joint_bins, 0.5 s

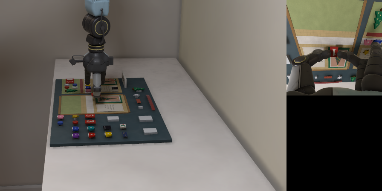R joints -18 75 4 106 2 -2 -65, 557 212 898, 0 6 -100, 13 99 6, 16, tips 0 -22 158, 30 114 166, 0 18 160, -30 114 166. Torso joints 903. Camera 249 -1532 1542, 26 90 -34, 96 -27 3

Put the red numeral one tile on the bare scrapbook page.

98 131 132 148 150 104 137 3 128 128 128 128 128 128 128 128 128 128 128 128 127
